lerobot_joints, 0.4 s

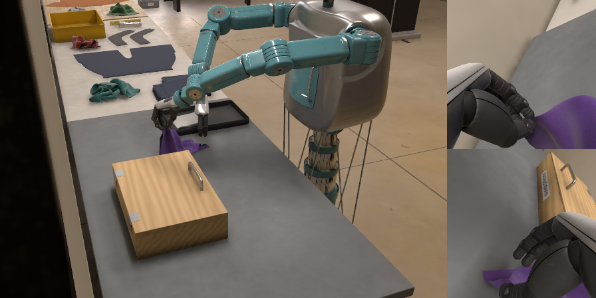R joints 93 25 -119 83 110 -25 -25, 508 -48 918, 0 1 -100, 34 94 1, 36, tips 15 22 124, 21 72 125, 4 72 125. L joints 97 -2 -136 44 150 -17 -25, 665 -16 977, 13 -12 -98, -73 66 -17, 0, tips 15 -42 122, 21 -55 124, 4 -54 124. Torso joints 371. Base. Camera 1010 1498 1736, -31 -82 -48, -94 35 0
{"right_j1.pos": 92.8, "right_j2.pos": 24.8, "right_j3.pos": -118.7, "right_j4.pos": 83.1, "right_j5.pos": 109.5, "right_j6.pos": -24.6, "right_j7.pos": -25.2, "right_grip.pos": 37, "right_thumb_x.pos": 15.4, "right_thumb_y.pos": 21.5, "right_thumb_z.pos": 124.0, "right_index_x.pos": 21.2, "right_index_y.pos": 72.0, "right_index_z.pos": 125.0, "right_middle_x.pos": 4.2, "right_middle_y.pos": 72.2, "right_middle_z.pos": 125.0, "left_j1.pos": 97.4, "left_j2.pos": -1.6, "left_j3.pos": -136.3, "left_j4.pos": 43.7, "left_j5.pos": 149.6, "left_j6.pos": -16.6, "left_j7.pos": -25.1, "left_grip.pos": 0, "left_thumb_x.pos": 14.8, "left_thumb_y.pos": -42.5, "left_thumb_z.pos": 122.4, "left_index_x.pos": 21.3, "left_index_y.pos": -55.3, "left_index_z.pos": 124.4, "left_middle_x.pos": 4.0, "left_middle_y.pos": -54.0, "left_middle_z.pos": 123.6, "t1.pos": 371.0, "forward.pos": 0.0, "left.pos": 0.0, "turn_left.pos": 0.0}

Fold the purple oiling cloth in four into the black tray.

{"right_j1.pos": 98.2, "right_j2.pos": 20.7, "right_j3.pos": -129.2, "right_j4.pos": 86.9, "right_j5.pos": 86.6, "right_j6.pos": -15.2, "right_j7.pos": 13.3, "right_grip.pos": 33, "right_thumb_x.pos": 15.4, "right_thumb_y.pos": 25.4, "right_thumb_z.pos": 124.0, "right_index_x.pos": 21.2, "right_index_y.pos": 71.0, "right_index_z.pos": 125.0, "right_middle_x.pos": 4.2, "right_middle_y.pos": 71.2, "right_middle_z.pos": 125.0, "left_j1.pos": 97.2, "left_j2.pos": -1.7, "left_j3.pos": -136.2, "left_j4.pos": 43.5, "left_j5.pos": 149.6, "left_j6.pos": -16.6, "left_j7.pos": -25.1, "left_grip.pos": 0, "left_thumb_x.pos": 16.8, "left_thumb_y.pos": -54.6, "left_thumb_z.pos": 117.5, "left_index_x.pos": 20.2, "left_index_y.pos": -46.1, "left_index_z.pos": 120.7, "left_middle_x.pos": 4.2, "left_middle_y.pos": -51.4, "left_middle_z.pos": 122.5, "t1.pos": 371.7, "forward.pos": 0.0, "left.pos": 0.0, "turn_left.pos": 0.0}
